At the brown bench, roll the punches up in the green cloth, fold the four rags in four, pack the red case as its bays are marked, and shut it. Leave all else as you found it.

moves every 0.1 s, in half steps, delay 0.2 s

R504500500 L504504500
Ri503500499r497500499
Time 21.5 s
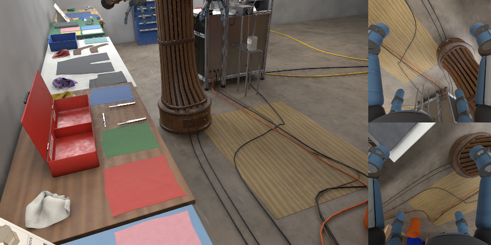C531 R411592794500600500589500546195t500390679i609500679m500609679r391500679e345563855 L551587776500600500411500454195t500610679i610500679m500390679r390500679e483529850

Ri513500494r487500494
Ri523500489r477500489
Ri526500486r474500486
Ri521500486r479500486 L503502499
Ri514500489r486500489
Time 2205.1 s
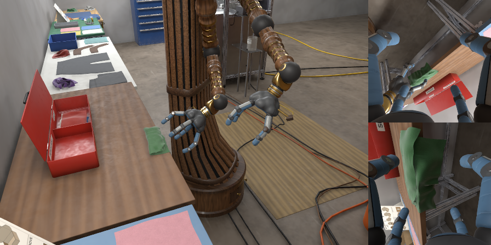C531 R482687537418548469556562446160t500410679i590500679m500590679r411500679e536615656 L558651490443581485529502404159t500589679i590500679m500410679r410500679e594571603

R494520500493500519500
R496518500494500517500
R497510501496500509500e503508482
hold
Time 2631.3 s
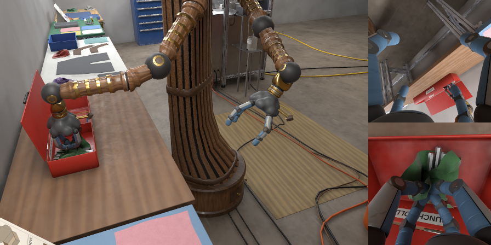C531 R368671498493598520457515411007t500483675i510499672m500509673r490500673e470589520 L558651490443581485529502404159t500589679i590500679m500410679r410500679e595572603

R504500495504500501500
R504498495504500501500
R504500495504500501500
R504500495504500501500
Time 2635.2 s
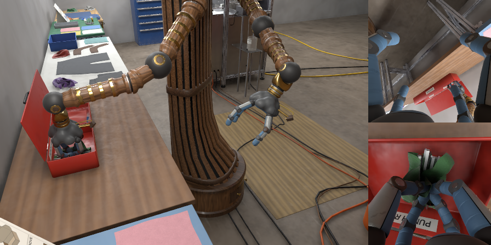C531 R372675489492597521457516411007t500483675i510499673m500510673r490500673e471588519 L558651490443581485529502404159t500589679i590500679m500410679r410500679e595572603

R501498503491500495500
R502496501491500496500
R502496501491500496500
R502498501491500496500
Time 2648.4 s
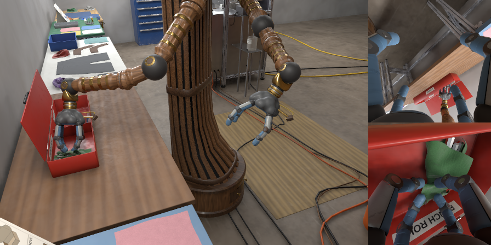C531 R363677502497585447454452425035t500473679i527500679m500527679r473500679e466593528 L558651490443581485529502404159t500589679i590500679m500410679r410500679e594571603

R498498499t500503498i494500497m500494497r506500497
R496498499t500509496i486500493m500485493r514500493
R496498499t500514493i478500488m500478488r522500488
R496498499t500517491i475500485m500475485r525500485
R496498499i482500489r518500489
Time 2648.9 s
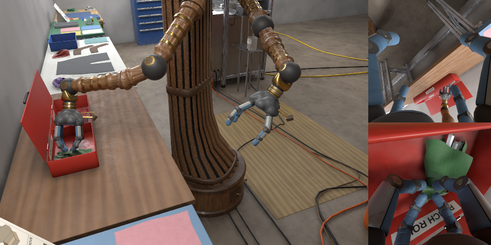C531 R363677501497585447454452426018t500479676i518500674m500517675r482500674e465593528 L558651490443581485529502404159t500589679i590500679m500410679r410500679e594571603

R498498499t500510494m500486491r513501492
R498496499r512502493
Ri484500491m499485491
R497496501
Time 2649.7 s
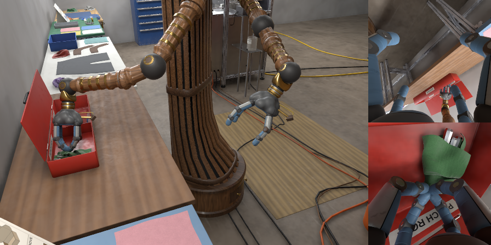C531 R362677500497585447454452425005t500485673i510500672m500510672r493498670e464592528 L558651490443581485529502404159t500589679i590500679m500410679r410500679e594571603

R497496501t500512493m500483489
Rr514502491
hold
R501500503t500512493
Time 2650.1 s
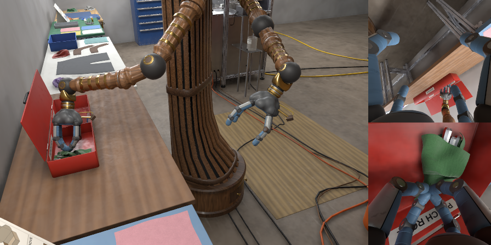C531 R362676500497585447454452425005t500485674i510501672m500510672r493498670e464592528 L558651490443581485529502404159t500589679i590500679m500410679r410500679e594571603

Ri482499488m500482488
R500500504
Rt500513492
hold
R501498503
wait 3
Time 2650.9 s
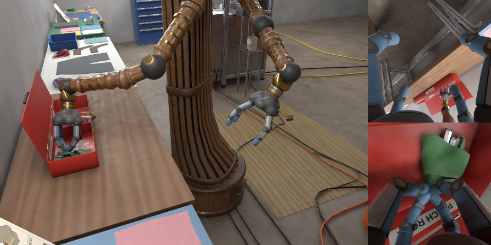C531 R362676500497585447454452426005t500486674i510501672m500510672r493498671e464592528 L558651490443581485529502404159t500589679i590500679m500410679r410500679e594571603

R499494502504500501500
R500490500507502505500
R501490498507502505500
R501490498507500505500
R498490499509500505500
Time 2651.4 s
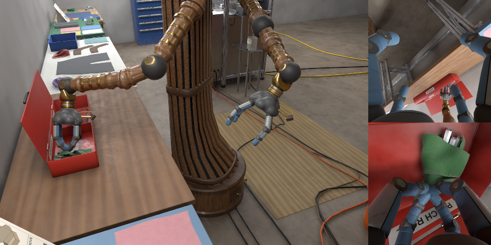C531 R362676500496586449454453424005t500486674i510501672m500510672r493498671e466592526 L558651490443581485529502404159t500589679i590500679m500410679r410500679e594571603

R498490499509502505500
R500490500507502505500
R501490498507500505500e511496487
R499494497508500507500
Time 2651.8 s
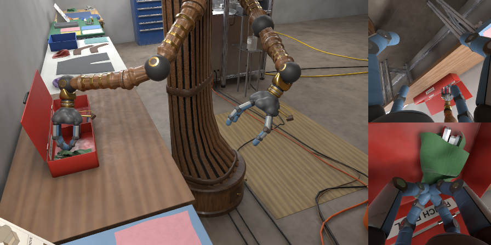C531 R362674499492589455455456422005t500486674i510501673m500510673r493498671e469593524 L558651490443581485529502404159t500589679i590500679m500410679r410500679e594571603

R496494492508502507500
R496496492506502507500
R496496492506502507500
R496496492508502507500
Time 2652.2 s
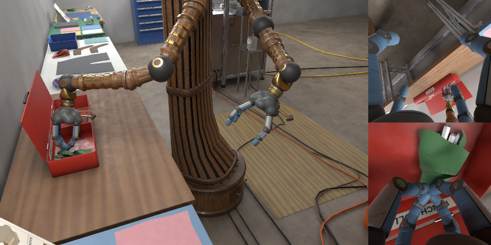C531 R361673498487591460457458420005t500486674i510501673m500510673r493498671e473593522 L558651490443581485529502404159t500589679i590500679m500410679r410500679e595572603

R496496492508502507500
R498496493505502508500
R498496493506502507500
R497496497505500504500m500481488
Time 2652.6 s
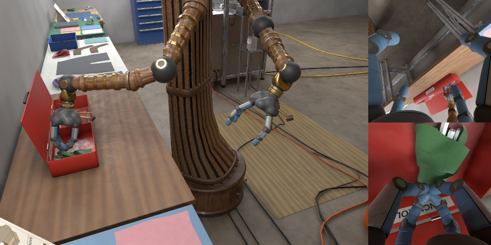C531 R360672496482592465458461418005t500486674i510501673m500510673r494498670e476594521 L558651490443581485529502404159t500589679i590500679m500410679r410500679e595572603

hold
Rr514502491
hold
hold
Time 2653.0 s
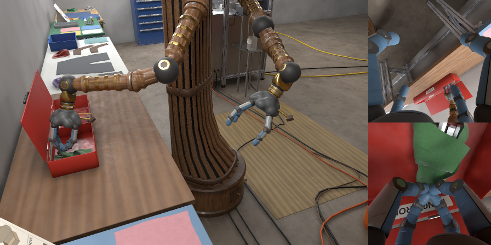C531 R360672495479592468459462417005t500486674i510501673m500510673r494498671e478594520 L558651490443581485529502404159t500589679i590500679m500410679r410500679e595572603

Ri481499488m500481487r514502490
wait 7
R499500497501500503500
R498500493502502507500
R498500493502502507500
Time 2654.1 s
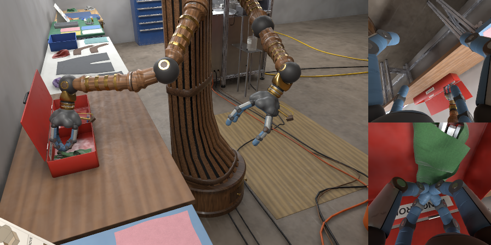C531 R360672495479592468459462417005t500485675i510501673m500510673r494498671e478594520 L558651490443581485529502404159t500589679i590500679m500410679r410500679e595572603

R498500493502502507500
R496502492502502507500
R496502492502500507500
R497500490502500507500t500514492
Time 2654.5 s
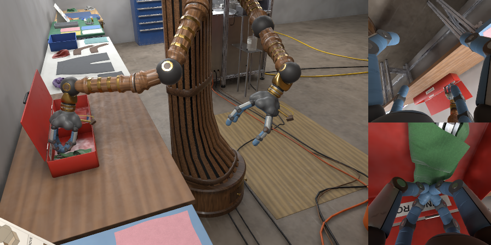C531 R359672493474592470460461417005t500485675i510501673m500510673r494498671e481595520 L558651490443581485529502404159t500589679i590500679m500410679r410500679e595572603

R497500490502502507500
R498500493502502507500i481499487
R500502496502500505500r515502490
R500504494502500505500m500480486
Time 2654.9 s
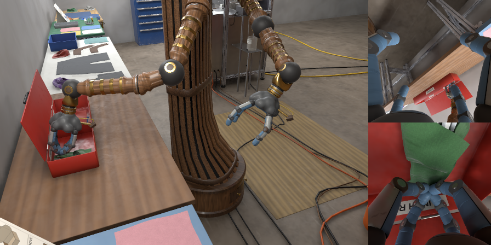C531 R359673490469591471461460417005t500486675i510501673m500510673r494498671e483596520 L558651490443581485529502404159t500589679i590500679m500410679r410500679e595572603

R500504494502500505500
R500504496502500505500m500480487
R500504496500502504500t500514491i480499486e503496497
R500504496500502504500e504496495
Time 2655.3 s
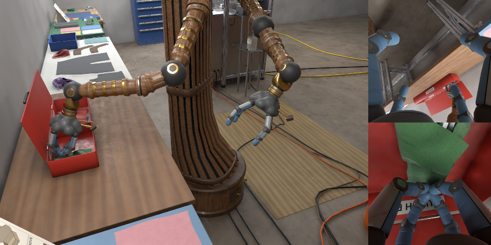C531 R359674488465590473463461416005t500486675i510501673m500511673r494498671e486598520 L558651490443581485529502404159t500589679i590500679m500410679r410500679e595572603

R500502494502500505500
R500504494502500505500
R500504494
R499502497501500503500
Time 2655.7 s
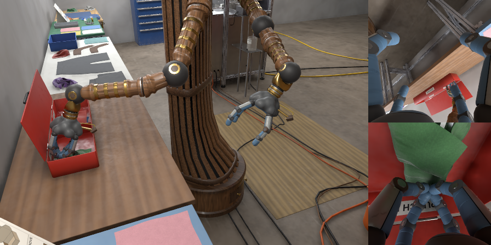C531 R358675487462589475464460416005t500486675i510501673m500511674r494498671e487598519 L558651490443581485529502404159t500589679i590500679m500410679r410500679e594572603

hold
hold
hold
hold
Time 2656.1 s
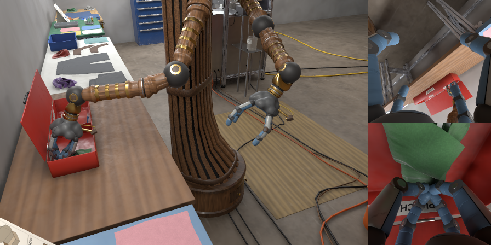C531 R358675486460589475464461415005t500486675i510501673m500511674r494498671e488598519 L558651490443581485529502404159t500589679i590500679m500410679r410500679e594572603

hold
R501498503
hold
R501498503499500502500
R502498501
R502498501499502502500t500514492i481499487r514502490
R501496503t500513492i482499488m500482488r513502491
R501494503t500511494i485499490m500484490r510502493
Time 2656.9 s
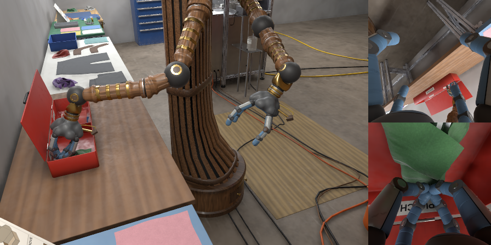C531 R359675486460588475465460415005t500486675i510501673m500511674r494498671e489599519 L558651490443581485529502404159t500589679i590500679m500410679r410500679e594572603

R502494501t500508495i488499493m500488493r507502496
R502494501t500507496i490499494m500489494r505502497
R503494503t500504498i494499497m500494497r501502500
R503494503t500499501i503499501m500503501r493502504
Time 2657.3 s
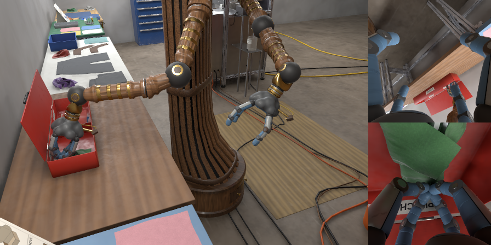C531 R359675485459588475464460416006t500485676i510501674m500511674r494498671e490599519 L558651490443581485529502404159t500589679i590500679m500410679r410500679e594572603

R503490503t500495503i509499504m501509504r487502507
R502486501503498499500t500494503i511500505m501509504r487502507
R502484501t500495502r491501504
R504484501503500499500m500503501r496500501
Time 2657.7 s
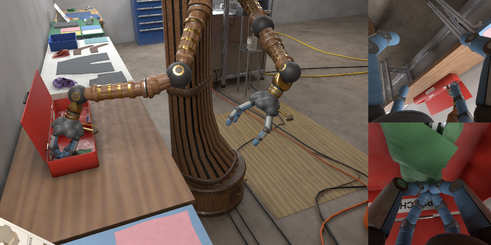C531 R360673485459588475464460416012t500483677i513500675m500515676r488499675e491599519 L558651490443581485529502404159t500589679i590500679m500410679r410500679e594572603

R504482501i501500500
R504482501503500497500i501500500m500501500r498500500
R504484501r499500500
R502484501503500497500t500498500i502500500m500503500r498500500
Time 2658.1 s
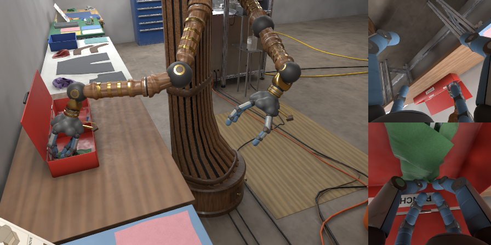C531 R361670485460589477464462415023t500478679i522500679m500521679r479500679e492598518 L558651490443581485529502404159t500589679i590500679m500410679r410500679e594572603

R506482502506500496500m500502500r498500500
R510478502508500495500t500498500i502500500m500502500r498500500
R512478502508500495500t500498500i502500500m500502500r497500500
R512478502509500493500t500498500i503500500m500502500
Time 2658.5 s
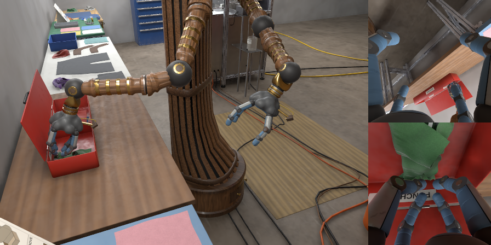C531 R362667485462590480464465413027t500477679i523500679m500523679r477500679e491597516 L558651490443581485529502404159t500589679i590500679m500410679r410500679e594572603

R512478502511500493500t500497500i503500500m500503500r497500500e491478484
R510478502511500493500e494478483
R510478502509500493500t500497500i503500500m500503500r497500500
R510478502509500493500m500503500
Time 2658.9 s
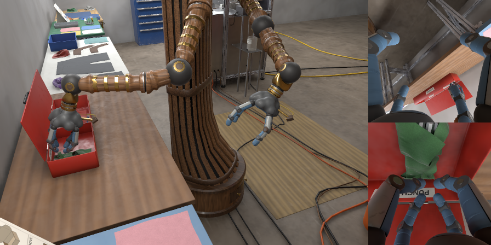C531 R365662485466593487462473411031t500474679i526500679m500525679r474500679e491593514 L558651490443581485529502404159t500589679i590500679m500410679r410500679e594571603

R512480502511500493500t500495500i506500500m500506500r494500500
R516484504511500493500t500498500i502500500m500503500r498500500
R516484502509500493500t500494500i507500500m500507500r493500500
R515484501509502493500t500498500i502500500m500502500r498500500
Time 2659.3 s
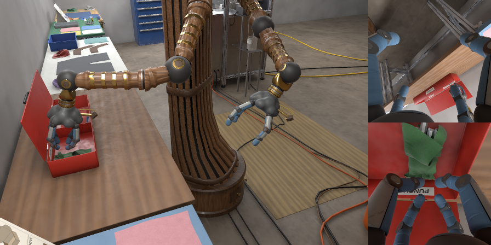C531 R367658485470595493461481410037t500471679i528500679m500528679r472500679e490590511 L558651490443581485529502404159t500589679i590500679m500410679r410500679e595572603

R515484501511502493500t500493500i507500500m500507500r493500500
R514486503510500495500t500498500i502500500m500502500r498500500
R514486503510500495500t500493500i507500500m500507500r493500500
R515484501509502493500t500498500i503500500m500502500r497500500
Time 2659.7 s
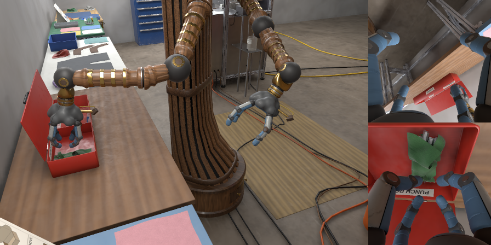C531 R371655485475597501460491409049t500465679i534500679m500534679r466500679e490588509 L558651490443581485529502404159t500589679i590500679m500410679r410500679e595572603

R516484502509502493500t500493500i507500500m500507500r493500500
R514484503509500493500t500498499i503500500m500502500r497500500
R509486504508500495500t500493499i507500500m500507500r493500500
R503486503t500498500i503500500m500503500r497500500
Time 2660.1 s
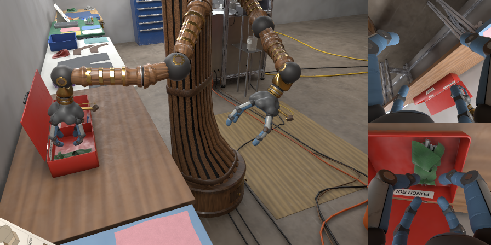C531 R375652485479597508459499409060t500460679i540500679m500540679r460500679e490586508 L558651490443581485529502404159t500589679i590500679m500410679r410500679e595572603

R500488504503502499500t500493500i507500500m500508500r493500500
R502486505503502499500t500497500i503500500m500504500r497500500
R503486503503500499500t500493500i508500500m500508500r492500500
R501488503503500499500t500498500i503500500m500503500r497500500
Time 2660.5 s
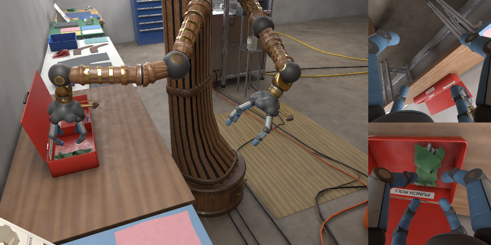C531 R376649485482597513459504409072t500454679i546500679m500546679r454500679e489584507 L558651490443581485529502404159t500589679i590500679m500410679r410500679e595572604

R501488503503500499500t500493500i507500500m500507500r493500500
R501488503503500499500t500489500i511500500m500511500r489500500
R500490504t500487500i513500500m500513500r487500500
R500496504501500498500
